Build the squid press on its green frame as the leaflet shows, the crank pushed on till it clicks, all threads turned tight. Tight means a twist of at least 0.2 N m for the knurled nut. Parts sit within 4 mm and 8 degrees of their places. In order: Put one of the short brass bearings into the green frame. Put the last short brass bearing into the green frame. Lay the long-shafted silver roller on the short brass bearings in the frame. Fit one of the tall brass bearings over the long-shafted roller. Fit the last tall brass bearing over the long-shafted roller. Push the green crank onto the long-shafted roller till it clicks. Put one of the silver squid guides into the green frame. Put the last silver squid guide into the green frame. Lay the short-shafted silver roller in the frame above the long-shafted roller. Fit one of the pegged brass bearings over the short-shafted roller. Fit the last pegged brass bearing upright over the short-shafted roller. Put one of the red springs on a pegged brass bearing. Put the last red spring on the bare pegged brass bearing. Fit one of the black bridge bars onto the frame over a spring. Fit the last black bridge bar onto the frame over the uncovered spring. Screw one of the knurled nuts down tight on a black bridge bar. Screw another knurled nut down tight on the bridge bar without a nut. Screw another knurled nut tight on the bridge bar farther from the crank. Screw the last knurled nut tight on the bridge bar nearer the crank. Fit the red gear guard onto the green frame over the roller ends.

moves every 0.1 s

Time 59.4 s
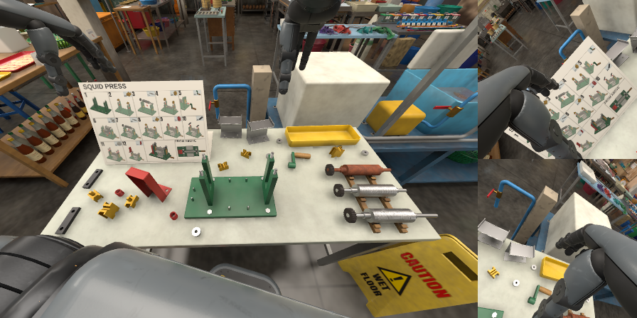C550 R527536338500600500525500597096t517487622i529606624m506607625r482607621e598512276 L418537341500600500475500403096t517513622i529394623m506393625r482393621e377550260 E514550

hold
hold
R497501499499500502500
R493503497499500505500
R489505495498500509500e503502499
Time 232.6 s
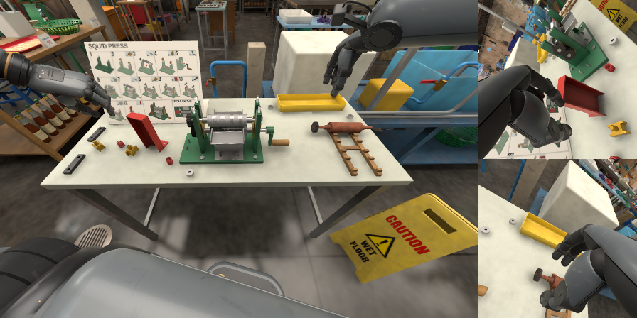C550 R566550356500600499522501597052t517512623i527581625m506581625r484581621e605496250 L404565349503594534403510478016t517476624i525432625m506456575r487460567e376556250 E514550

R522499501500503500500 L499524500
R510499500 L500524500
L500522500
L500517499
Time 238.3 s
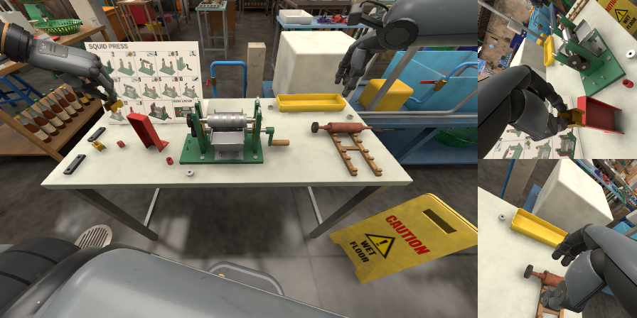C550 R574550356500600499526501597052t517512623i527581625m506581625r484581621e607497249 L417552350501594534404510474000t516464623i524443625m506455564r486458557e377549254 E514550

L553490504501494500500
L553490503500494500500
L553490503500494500500
L554490503500493499500
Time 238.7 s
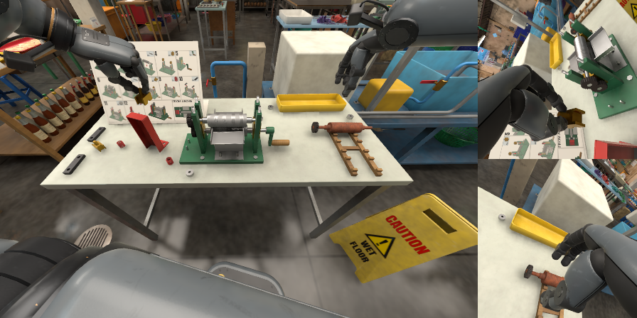C550 R574550356500600499526501597052t517512623i527581625m506581625r484581621e607497249 L440548352497594534407509465000t516464623i524443625m506455564r486458557e378541259 E514550

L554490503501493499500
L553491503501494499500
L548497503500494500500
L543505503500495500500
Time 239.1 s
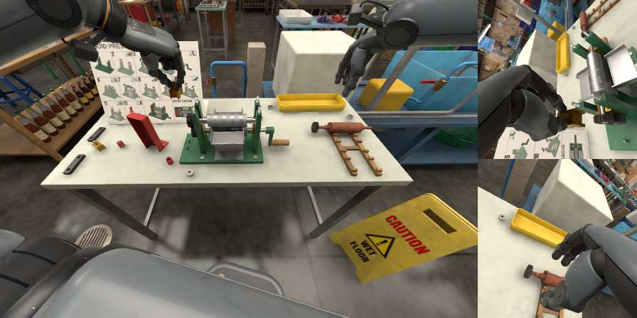C550 R573550356500600499526501597052t517512623i527581625m506581625r484581621e607497249 L463545353493594534411509456000t516464623i524443625m506455564r486458557e383528268 E514550

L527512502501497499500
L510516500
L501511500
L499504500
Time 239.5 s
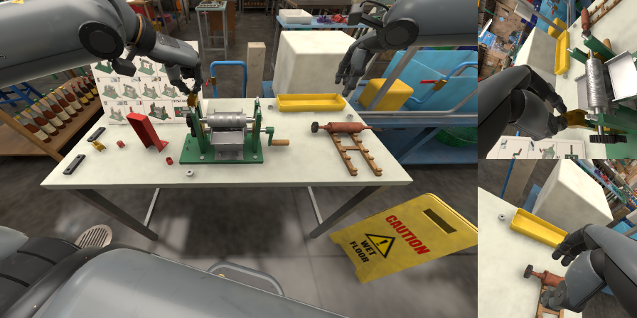C550 R574550356500600499526501597052t517512623i527581625m506581625r484581621e607497249 L470550354493594534412511454000t518459622i524449623m506455564r486458557e385525270 E514550

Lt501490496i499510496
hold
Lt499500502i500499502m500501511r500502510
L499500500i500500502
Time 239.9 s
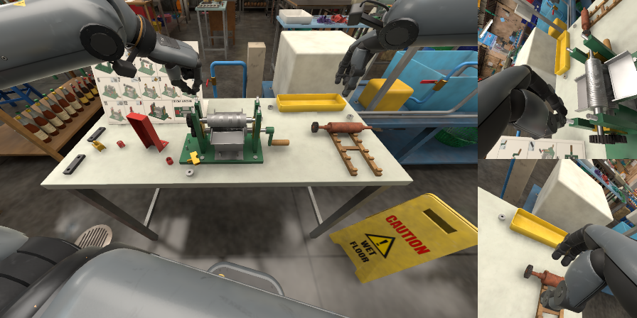C550 R573550356500600499526501597052t517512623i527581625m506581625r484581621e606497249 L470550354493594534412511454000t516459622i524449623m506455564r487458557e385525270 E514550

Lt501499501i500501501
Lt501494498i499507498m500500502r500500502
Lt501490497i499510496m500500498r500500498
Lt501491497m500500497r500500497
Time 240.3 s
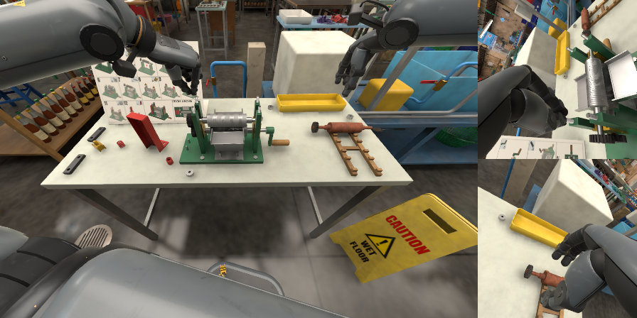C550 R574550356500600499526501597052t517512623i527581625m506581625r484581621e606497249 L470550354493594534412511454000t516459624i524450625m506456574r487460566e385525270 E514550

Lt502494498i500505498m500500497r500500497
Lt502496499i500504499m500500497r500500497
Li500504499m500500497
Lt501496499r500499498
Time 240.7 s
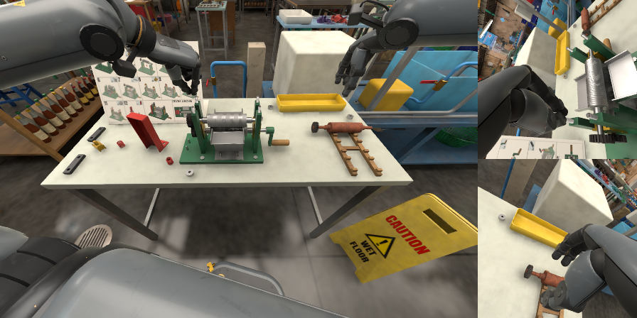C550 R574550356500600499526501597052t517512623i527581625m506581625r484581621e607497249 L470550354493594534412511454000t516459623i524449625m506456570r487460562e385525270 E514550

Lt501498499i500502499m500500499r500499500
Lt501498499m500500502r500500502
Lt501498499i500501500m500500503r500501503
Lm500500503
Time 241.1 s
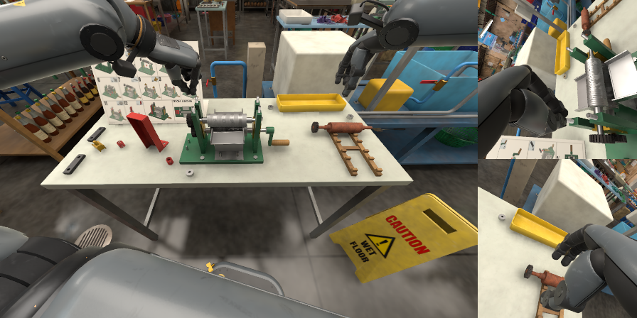C550 R574550356500600499526501597052t517512623i527581625m506581625r484581621e607497249 L470550354493594534412511454000t515461624i524451624m506456571r487459563e385525270 E514550

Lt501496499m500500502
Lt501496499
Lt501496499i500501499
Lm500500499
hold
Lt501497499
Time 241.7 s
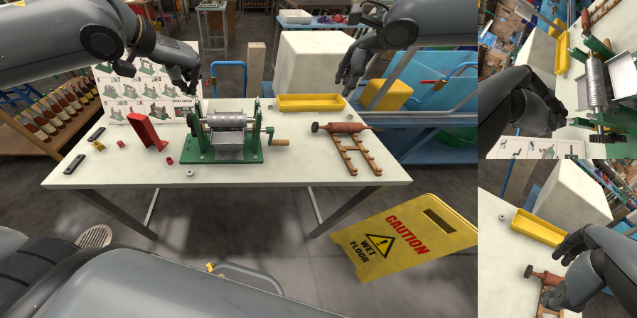C550 R573550356500600499526501597052t517512623i527581625m506581625r484581621e607497249 L470550354493594534412511454000t515461624i524451624m506456572r487460564e385525270 E514550

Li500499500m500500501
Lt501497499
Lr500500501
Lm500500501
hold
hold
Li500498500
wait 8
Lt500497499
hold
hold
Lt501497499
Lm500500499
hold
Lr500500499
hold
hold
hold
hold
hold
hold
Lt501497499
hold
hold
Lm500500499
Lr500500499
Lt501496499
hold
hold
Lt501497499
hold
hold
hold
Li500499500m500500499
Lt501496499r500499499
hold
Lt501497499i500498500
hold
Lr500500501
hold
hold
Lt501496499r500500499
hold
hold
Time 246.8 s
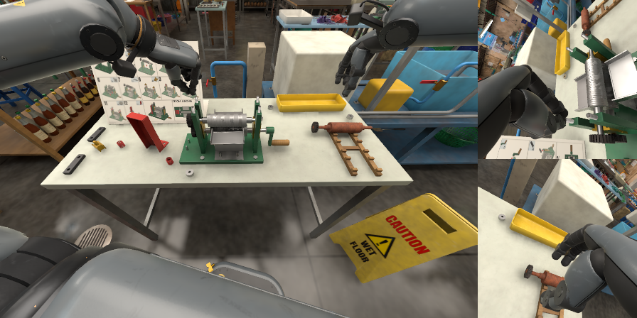C550 R574550356500600499526501597052t517512623i527581625m506581625r484581621e607497249 L470550354493594534412511454000t514461623i524451624m506456571r487459563e385525270 E514550

Lt501497499
hold
hold
hold
hold
Lm500500499
hold
hold
Li500498500
Li500498500
Li500498500
Li500498500
Li500498500
Li500498500
Li500498500
Li500498500
Li500498500
Li500498500
Li500498500
Li500498500
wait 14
Lt500497499
hold
hold
Lt501497499
hold
Li500498500
Li500498500r500500499
Li500498500m500500499
L498500498t501498499i500497500
L489500495499500500500t501507500i501488502m500500501r500500501
L477500490498500499500t500520501i502473504m500500504r500501504
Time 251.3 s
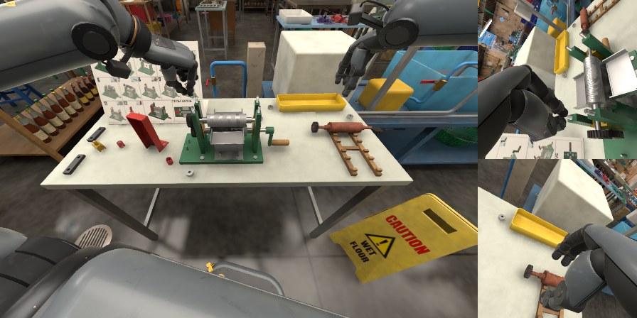C550 R573550356500600499526501597052t517512623i527581625m506581625r484581621e606497249 L468550353493594534412510454000t514462623i524450625m506456569r487459562e384527269 E514550

L464501484496499499500t501525501i503474501m500500506r500501505
L455501480495499499500t501519500i502477499
L450501478495499499500t501509499i501489497
L449501478494499500500t501502500e492536476
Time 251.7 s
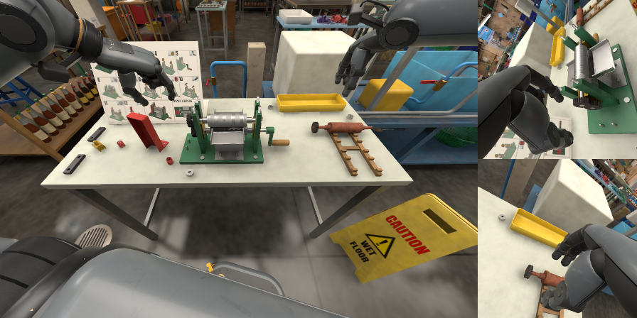C550 R574550356500600499526501597052t517512623i527581625m506581625r484581621e607497249 L447551343495596527413509452031t516486623i526422626m506456575r487460566e378544259 E514550

L449501477494499500500i500499499e495530475
L449501477494499499500
L448501478494499499500i500501500
L447502478494499500500
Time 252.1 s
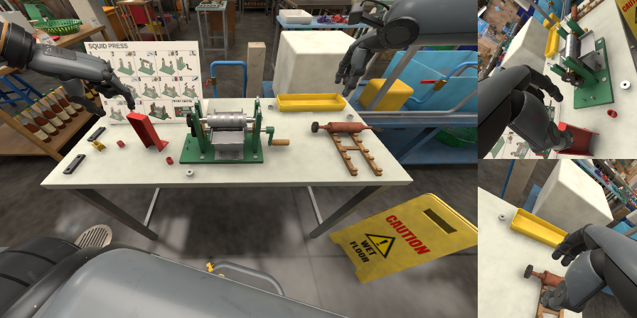C550 R574549356500600499526501597052t517512623i527581625m506581625r484581621e607497249 L425552333497598520414507450031t516486624i526422625m506456575r487460567e376557249 E514550

L448502478494499500500t501499500
L448501478494499500500i500501500e502512485
L448500477494499500500e502508487
L448501477494499499500t500499500e501502485
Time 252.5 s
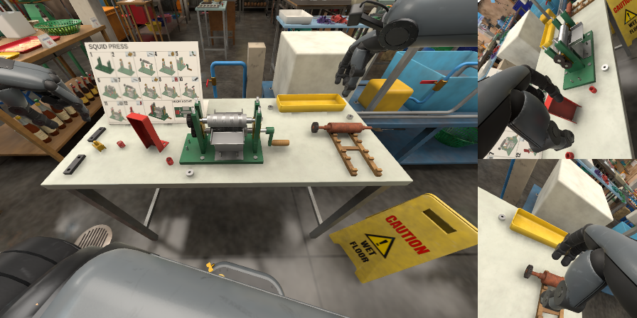C550 R574550356500600499526501597052t517512623i527581625m506581625r484581621e607497249 L403553323498599512414504448029t517485624i526422625m506456575r487460567e377564243 E514550

L447502477494499499500e500493482
L448504477494499499500e500489480
L450509477494499499500e500486481
L453517476494500500500e502495481
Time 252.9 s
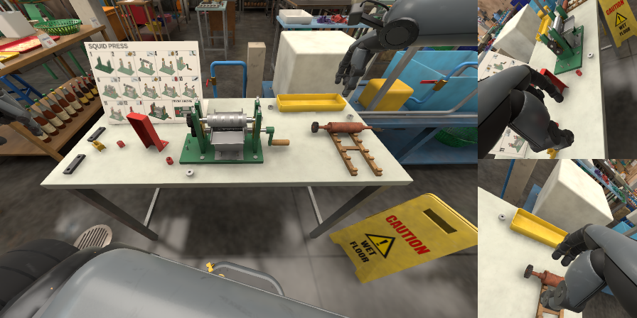C550 R574550356500600499526501597052t517512623i527581625m506581625r484581621e607497249 L381556313500600504415502447029t517485624i526423625m506456575r487460567e378561234 E514550

L460527476497501501500e504506484
L468537477501502502500e508517479
L476546478503503503500
L485549480504504503500
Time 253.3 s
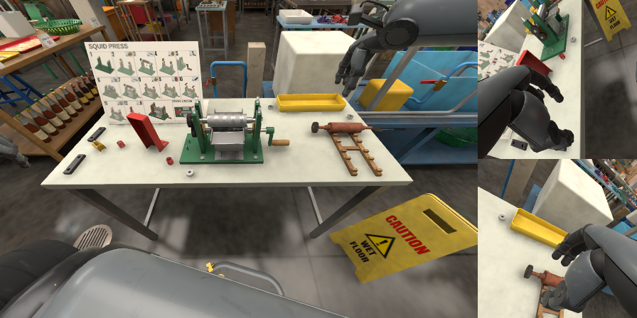C550 R574550356500600499526501597052t517512623i527581625m506581625r484581621e607497249 L369571304498600505414501450029t517485624i526423625m506456575r487460567e381568226 E514550

L490551482504504503500
L492553483504504503500
L493553484504504503500e519523479
L493552484504504503500e519520481
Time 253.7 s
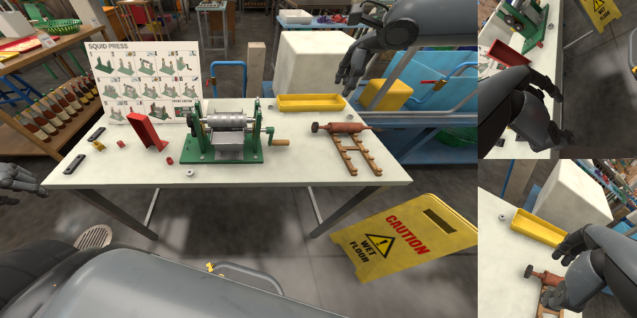C550 R574550356500600499526501597052t517512623i527581625m506581625r484581621e607497249 L364596296494599512410500456029t517485624i526423625m506456575r487460567e389579217 E514550

L493550484504504502500e519519484
L494545485504503502500e517516487
L495534489503502502500
L497521493
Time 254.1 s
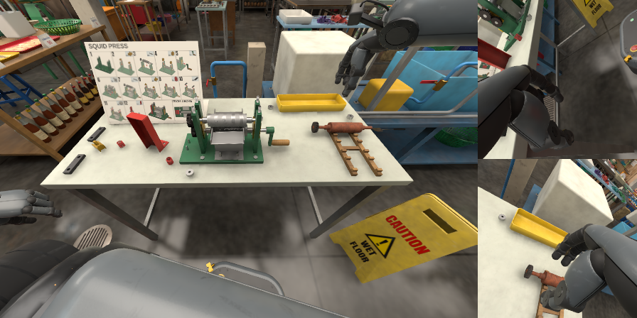C550 R574550356500600499526501597052t517512623i527581625m506581625r484581621e607497249 L362612291493598517409500459029t517485624i526423625m506456575r487460567e396586211 E514550

L499509497501501500500
hold
hold
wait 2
R500501500 L500501500
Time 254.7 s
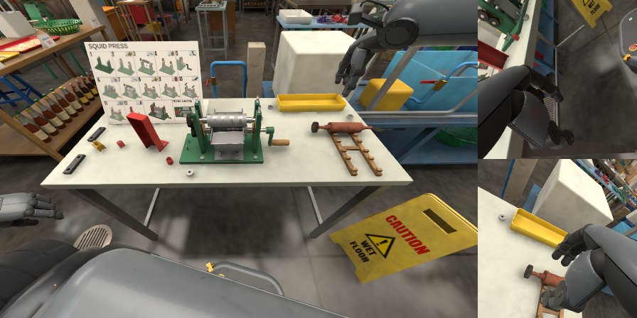C550 R573550356500600499526501597052t517512623i527581625m506581625r484581621e607497249 L362615290493598518408501460029t517485624i526423625m506456575r487460567e397587211 E514550

R500505500e500504500 L500505500e500504500
R500511500e500511500 L500511500e500511500
R500517500e500518500 L500517500e500518500
R500522500e500521500 L500522500e500521500
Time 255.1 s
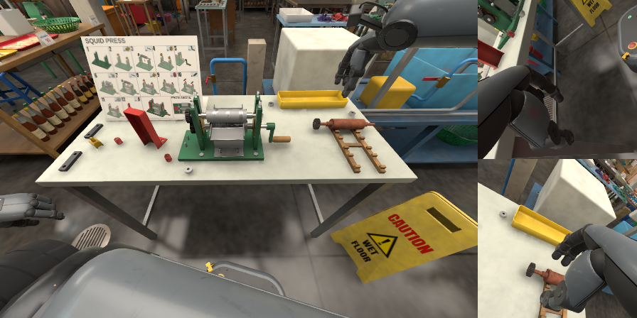C550 R573550356500600499526501597052t517512623i527581625m506581625r484581621e607496249 L362615290493598518408501460029t517485624i526423625m506456575r487460567e397586211 E514550

R500527500e501523501 L500527500e501523500
R500525500e501522500 L500525500e501522500
R500521500e500521500 L500521500e500521500
R500520500e500521500 L500519500e500521500
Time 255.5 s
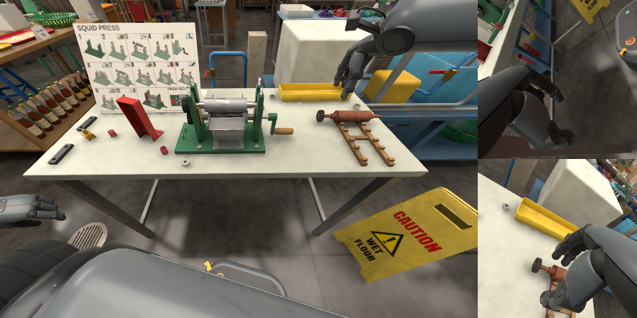C550 R574552356500600499526501597052t517512623i527581625m506581625r484581621e607497249 L362617290493598518408501460029t517485624i526423625m506456575r487460567e397587211 E514550

R500520500e500521500 L500519500e500521500
R500520500e500521500 L500520500e500521500
R500521500e500521500 L500521500e500521500
R500521499e500521500 L500521500e500520500
